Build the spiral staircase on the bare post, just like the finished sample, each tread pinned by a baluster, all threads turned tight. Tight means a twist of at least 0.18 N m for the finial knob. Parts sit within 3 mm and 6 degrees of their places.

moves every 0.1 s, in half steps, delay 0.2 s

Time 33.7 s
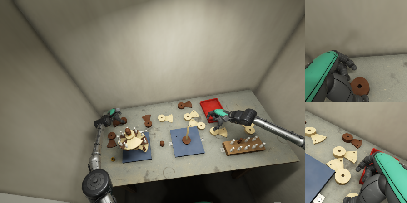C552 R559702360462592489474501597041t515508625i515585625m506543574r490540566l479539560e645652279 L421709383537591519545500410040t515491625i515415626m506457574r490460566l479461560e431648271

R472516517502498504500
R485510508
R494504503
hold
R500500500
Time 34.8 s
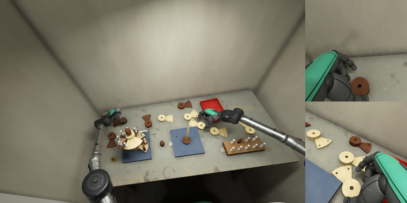C552 R550707365460591488471500596041t515508625i515585625m506543574r490540566l479539560e636657286 L421709383538591519545500410040t515491625i515415626m506457574r490460566l479461560e431648271

R504538496
R504542496
R502532498
R500520498
R498512498
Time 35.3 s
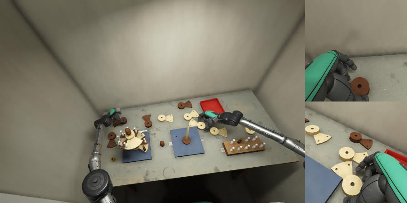C552 R550713365459591488472500596041t515508625i515585625m506543574r490540566l479539560e636659286 L421709383538591519545500410040t515491625i515415626m506457574r490460566l479461560e431648271

hold
hold
hold
Rt500504500i500494500
Rt500509500i500489500
Rt500510500i500488500
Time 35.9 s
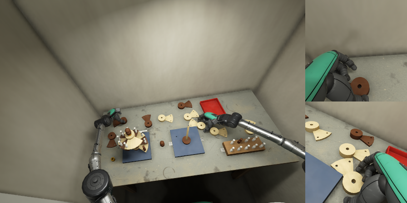C552 R550716364460591488472500596041t515508625i515585625m506543574r490540566l479539560e636660286 L421709383538591519545500410040t515491625i515415626m506457574r490460566l479461560e431648271

Rt500509500i500495500
Rt500498500
Rt501511498i502486498m500500498r500500499l500500498
Rt502524494i503473493m500500497r500500497l500500497
Rt503535490i505466488m500500497l501500497
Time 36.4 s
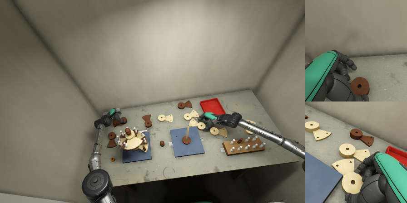C552 R550716364460591488472500596029t515516625i515577626m506543574r490540566l479539560e636660286 L421709383538591519545500410040t515491625i515415626m506457574r490460566l479461560e431648271

R500488500t502531492i504469490m500500497r500500497l501501497
R500466500i503468490m500500497r500500497e506482501
R491440493500498500500t502528493i501470491m500500497l500500498e508472501
R482420484500494500500t503526494i503473493m500500497r500500497l500500498e506470503
R472408477500490500500t502522495i504477494m500500497l500500498e504470504
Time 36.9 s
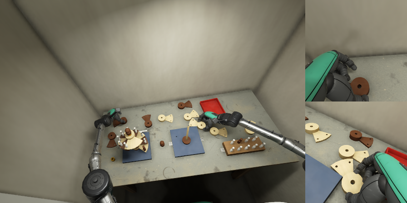C552 R550713365459591488472500596027t515517625i515574625m506543570r490540562l479540556e636659286 L421709383538591519545500410040t515491625i515415626m506457574r490460566l479461560e431648271

R465406472500486500500t502519496i503480495m500500497r500501497l500501498e499470508
R461404470500486500500t501516497i502483496m500500497l500501498e495470512
R461404470498486500500t502515498i502484497m500500497r500501498e491470513
R461406468498486500500t502516498m500501498r500501498l500501498e486470515
R459406467500486500500t502518497i502482496e482470516
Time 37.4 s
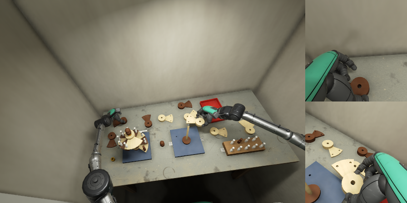C552 R543690358461591485463500593028t515516624i515574625m506543565r490541558l479540553e637651287 L421709383538591519545500410040t515491625i515415626m506457574r490460566l479461560e432648271

R457408465500484500500t501519497m500501499r500501499l500501499e480468518
R455410465500484500500m500501499r499502499e476466520
R451422465500484500500
R450438460500482500500
R459466465498486500500
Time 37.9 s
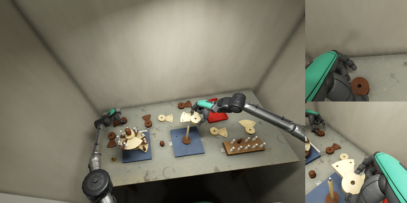C552 R532666349464591480451500587028t515516625i515574625m506545563r490542556l478542551e632643292 L421709382538591519545500410040t515491625i515415626m506457574r490460566l479461560e431649271

R474494479498492500500
R489510491500496500500
R496514498500498502500
hold
hold
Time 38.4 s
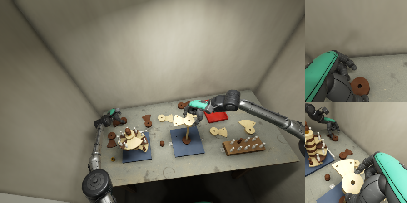C552 R523659341467591476442501582029t515516625i515574625m506545562r490543556l478542551e627640295 L421709383538591519545500410040t515491625i515415626m506457574r490460566l479461560e431648271

hold
hold
R502510498500494502500
R502520498500488504500
R502526500498490504500
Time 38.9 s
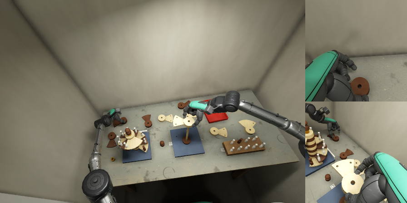C552 R523660341466591475442500581029t515516625i515574625m506545562r490543556l478542551e627641295 L421709383538591519545500410040t515491625i515415626m506457574r490460566l479461560e431648271

R500526500
R498526498500498500500
R498526498
R500530498
R500534500
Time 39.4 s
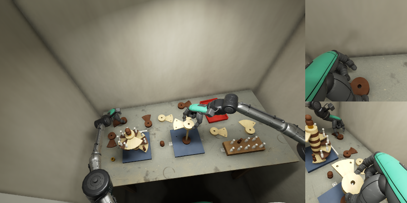C552 R523666341466590472437500578029t515516625i515574625m506545562r490543556l478542551e627645294 L421709383538591519545500410040t515491625i515415626m506457574r490460566l479461560e431648271

R500550500e507514495
R500568498
R500580498
R498584498
R498586498
